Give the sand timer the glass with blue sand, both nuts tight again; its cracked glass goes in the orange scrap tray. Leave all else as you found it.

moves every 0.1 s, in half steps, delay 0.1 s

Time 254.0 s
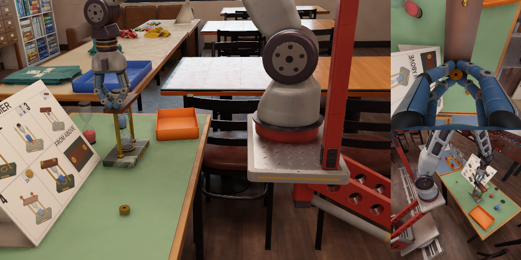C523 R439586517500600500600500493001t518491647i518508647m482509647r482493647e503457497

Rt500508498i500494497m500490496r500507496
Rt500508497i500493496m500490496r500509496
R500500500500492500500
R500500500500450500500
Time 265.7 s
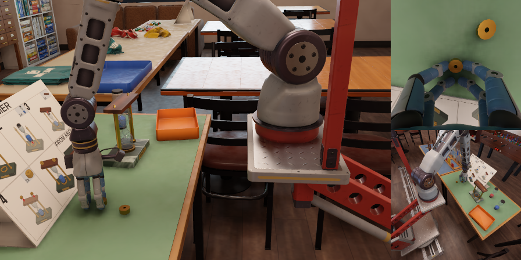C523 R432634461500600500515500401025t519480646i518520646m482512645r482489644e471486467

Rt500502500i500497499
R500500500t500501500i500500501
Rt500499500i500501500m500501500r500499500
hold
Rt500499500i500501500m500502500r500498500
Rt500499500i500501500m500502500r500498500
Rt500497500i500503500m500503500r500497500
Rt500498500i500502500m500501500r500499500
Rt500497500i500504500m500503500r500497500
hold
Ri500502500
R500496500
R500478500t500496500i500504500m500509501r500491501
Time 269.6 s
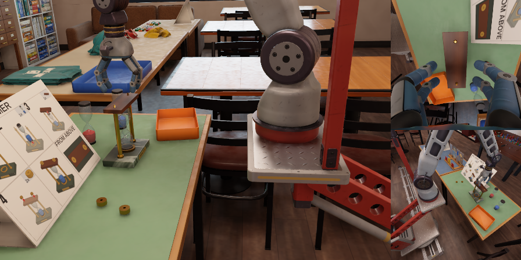C523 R442579531499600500402499519070t519457646i518543646m482543646r482457646e508455502

hold
R500522500
R500542500t500502500i500498500m500498500r500502500
R498548499t500505500i500495500m500495500r500505500
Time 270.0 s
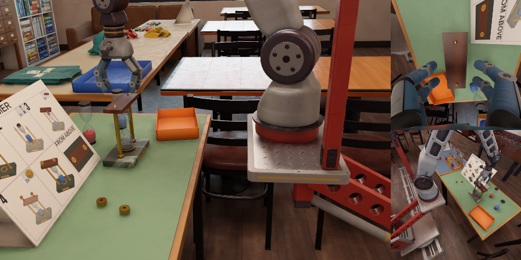C523 R442582531500600500402500519070t519457646i518543646m482543646r482457646e506457503

R500538500500500500500
R500530500t500505500i500495500m500495500r500505500
R500522500t500505500i500495500m500495500r500505500
R500512500t500505500i500495500m500495500r500505500
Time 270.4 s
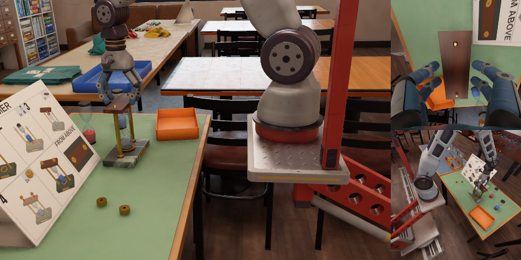C523 R442590531500600500402500519060t519462646i518538646m482538647r482463646e502459504

Rt500505500i500495500m500495500r500505500
Rt500505500i500495500m500499500r500505500
Rt500503500m500495500
Rt500508499i500487498m500487498r500512498
Rt500513497i500479495m500479495r500519495
R500494500t500514497i500479495m500478495r500521495
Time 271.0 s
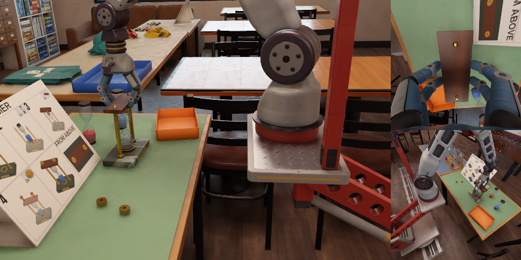C523 R442591531500600500402500519051t519467647i518534647m482534647r482467647e502460504

R500486500t500514496
R500474500m500480495
R500468500
R500464500
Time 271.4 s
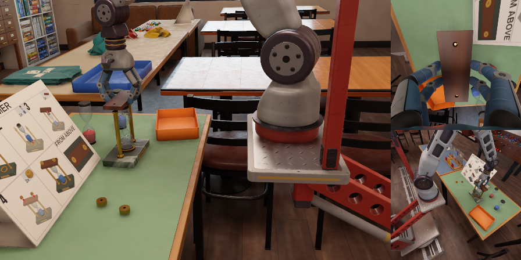C523 R442586531500600500402500519051t519467646i518534646m482533646r482467646e504458503

R500466500
R498478499
hold
hold
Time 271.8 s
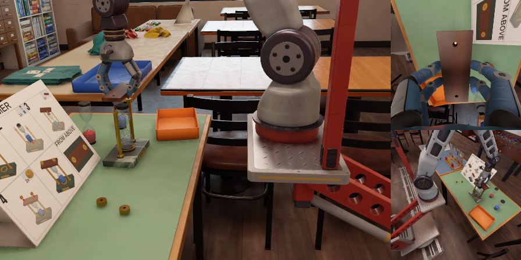C523 R442582531500600500402500519051t519467646i518534646m482533646r482467646e507456502

hold
R494488481500480500500
R486480457500458500500
R478478426500432500500
R475488405500416500500
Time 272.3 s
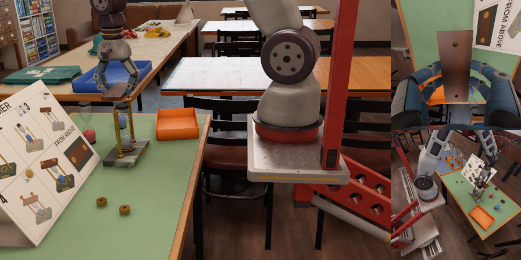C523 R440579525499600500400499499051t519467646i518534646m482533646r482467646e507455498

R481504390500408500500
R490524387500408500500
R505550394498412499500
R518570406498418499500
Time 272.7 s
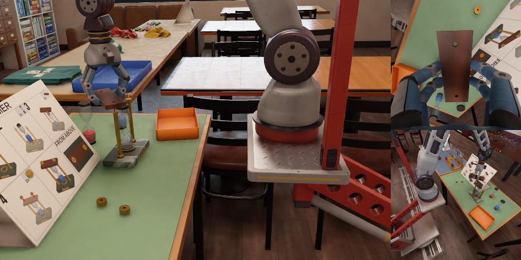C523 R437582503500600500421500439051t519467646i518534646m482533646r482467646e505455489

R526588423500428500500
R529598437500438500500
R530608453498448499500
R527612465497454501500
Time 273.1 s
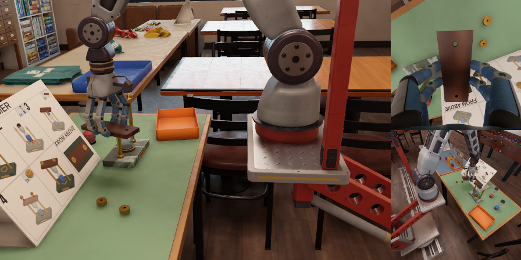C523 R442600488501600500460501408051t519467646i518534646m482533646r482467646e494462484

R520606478499468502500
R515596486500480500500
R508580491500490500500
R503564495
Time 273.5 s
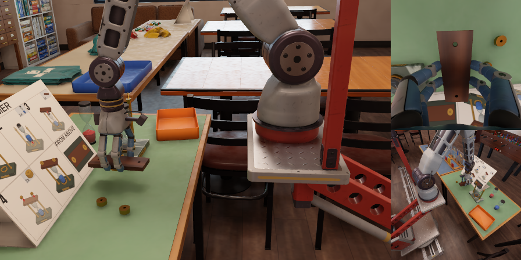C523 R446622483501600500480500402051t519467646i518534646m482533646r482467646e481473482

R501546498
R500536500
R500528500
R499522502
